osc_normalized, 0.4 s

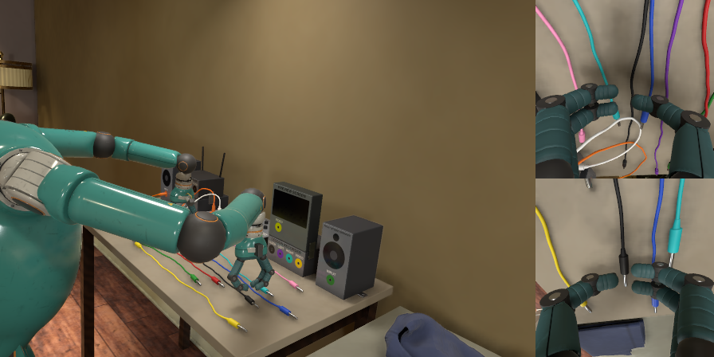R 474 -351 36, -2 -13 -99, 99 -13 0, 14, tips 0 -16 129, 12 15 130, -12 15 130. L 552 175 41, 0 14 -99, -99 11 2, 15, tips 0 16 130, 12 -15 131, -12 -15 131. Base. Camera -163 -1082 554, 66 72 -22, 75 -65 9

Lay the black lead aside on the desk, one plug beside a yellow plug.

[0.000, 0.023, -0.195, 0.013, -0.001, 0.014, 0.78, 0.000, 0.000, 0.000, 0.000, 0.000, 0.000, 0.000, 0.000, 0.000, 0.000, 0.000, 0.000, 0.000, 0.000, 0.000, 0.76, 0.000, 0.000, 0.000, 0.000, 0.000, 0.000, 0.000, 0.000, 0.000, 0.000, 0.000, 0.000]
